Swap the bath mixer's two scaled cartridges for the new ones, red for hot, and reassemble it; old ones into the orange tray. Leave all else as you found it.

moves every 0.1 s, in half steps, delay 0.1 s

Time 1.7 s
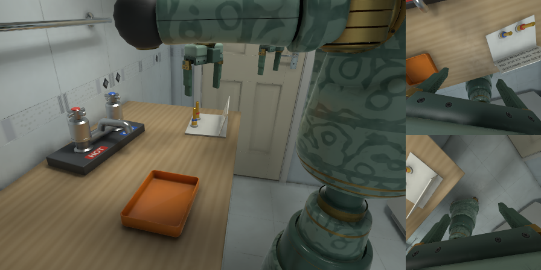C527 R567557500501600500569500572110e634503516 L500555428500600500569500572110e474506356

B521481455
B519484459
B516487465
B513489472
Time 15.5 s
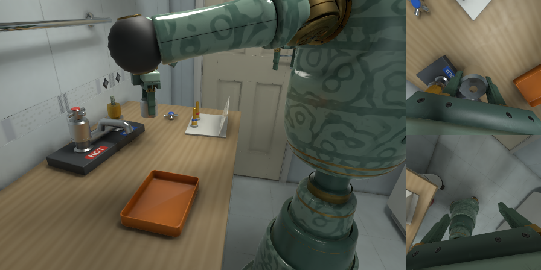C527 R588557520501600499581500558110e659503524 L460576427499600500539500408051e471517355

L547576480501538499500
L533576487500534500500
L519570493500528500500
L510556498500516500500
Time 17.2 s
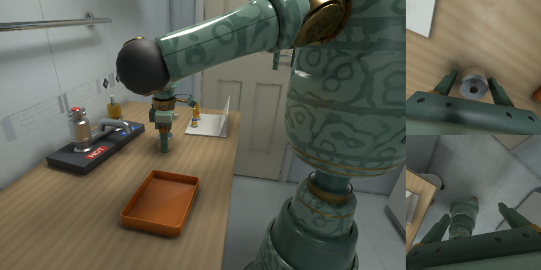C527 R588557520501600500581500558110e659503524 L471601423500600500506500400073e474525353

L500460500
L501440499
L497424500500494500487
L490414502500484500500
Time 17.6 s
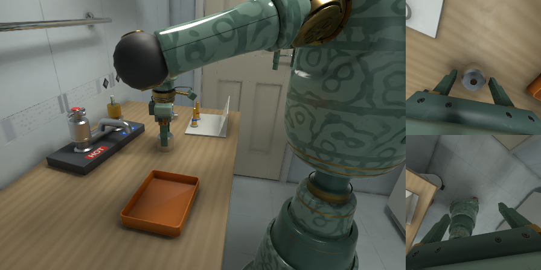C527 R588557520501600500581500558110e659503524 L471594423500600501506501400073e473521351

L478412510500474500500
L463418515500466500500
L449430522499462499500
L436440527499460499500
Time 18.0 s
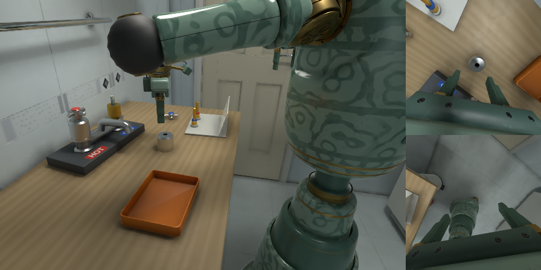C527 R588557520501600500581500558110e659503524 L466576424500600501523501403060e472515351

L425452530500460500500
L420464533501462501500
L417474534501462501500
L416484532500462500500
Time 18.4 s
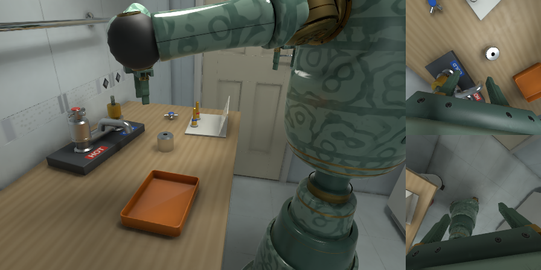C527 R588557520501600500581500558110e659503524 L451565430500600501550500413060e470515360

L418492532499462501500
L424498532500460503500
L438502525500464503500
L453504517500470503500
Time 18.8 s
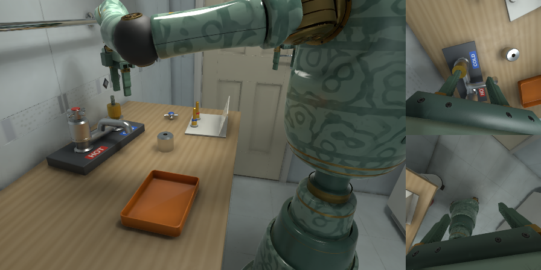C527 R588557520501600500581500558110e659503524 L432563438501600501575500433060e468516376

L469506510500478503500
L482506505
L493506502
hold
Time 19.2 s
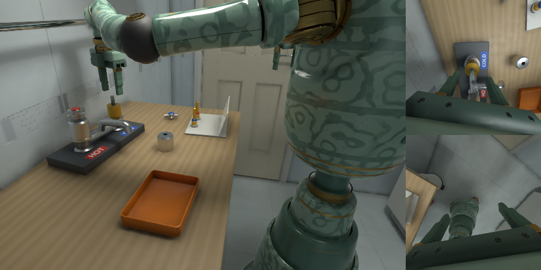C527 R588557520501600500581500558110e659503524 L427563440501600501582500443060e468516380

L500500500500500500500
hold
hold
L501516499
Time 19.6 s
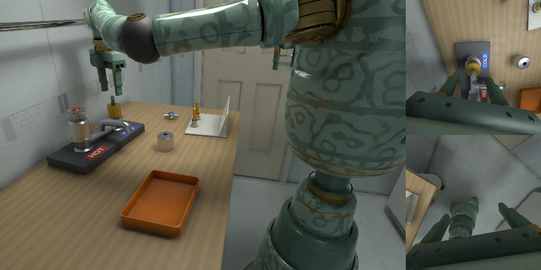C527 R588557520501600500581500558110e659503524 L426564440500600501582500443060e468517381

L501536499
L501560499
L500572500
L500564500
